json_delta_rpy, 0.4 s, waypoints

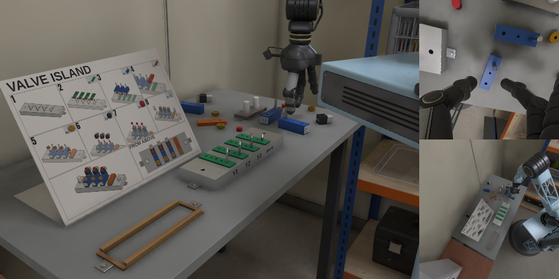R 549 10 87, 0 0 -100, 63 -77 0, 44, tips 0 -35 176, 30 123 159, 0 32 178, -30 123 159. Base. Camera -406 702 460, 84 -37 -39, -40 -91 -1

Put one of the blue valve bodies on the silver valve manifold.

{"arm": {"position": {"x": -1.0, "y": -3.6, "z": -51.8}, "rotation": {"roll": -0.1, "pitch": -0.2, "yaw": -0.1}, "thumb": {"thumb_x": 0.0, "thumb_y": 0.4, "thumb_z": -0.1}, "index": {"index_x": 0.0, "index_y": 2.8, "index_z": -1.9}, "middle": {"middle_x": 0.0, "middle_y": -0.1, "middle_z": 0.8}, "ring": {"ring_x": 0.0, "ring_y": 2.8, "ring_z": -1.9}}, "base": {"forward": 0.2, "left": 0.0, "turn_left": 0.0}}
